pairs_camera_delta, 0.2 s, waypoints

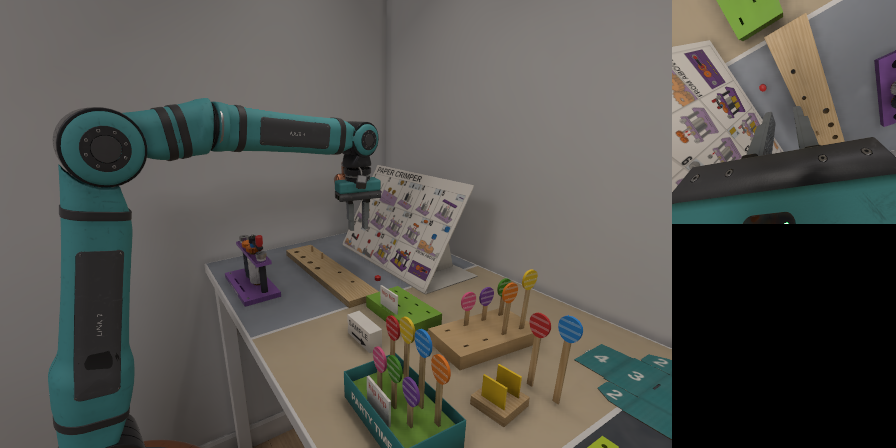R 59 2 1013, 3 95 31, -96 12 -27, 27. Base. Camera 1281, -4 -95 -31

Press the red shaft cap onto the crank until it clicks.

position x=+44 y=+49 z=+20 rotation rx=+0.1 ry=-0.4 rz=-0.5
